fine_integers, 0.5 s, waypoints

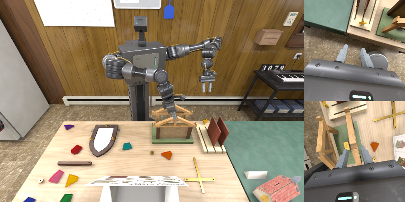R 592 11 261, 13 32 -94, 92 -39 0, 39. L 438 399 254, 41 -8 -91, -32 -94 -6, 39. Base. Camera 1131 -379 882, -72 31 -62, 39 92 1
59187,1113,26124,-24290,-16146,-4316,3874,43757,39905,25401,30154,-5247,6651,3877,0,0,0

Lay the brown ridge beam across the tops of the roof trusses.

61511,-4602,29085,-26645,-10821,-3475,3874,43768,39907,25395,30156,-5245,6650,3877,0,0,-2
